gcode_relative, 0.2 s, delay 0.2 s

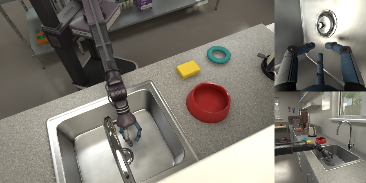R 619 -700 63, 41 -50 -77, -18 78 -60, 32, tips 0 -25 146, 20 12 147, -20 12 147. Camera 799 -944 917, -25 50 -83, 93 37 -6

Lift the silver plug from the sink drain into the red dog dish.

G91 G1 X-7.1 Y-18.6 Z-2.8 A0.7 B0.8 C-1.0 S32.4
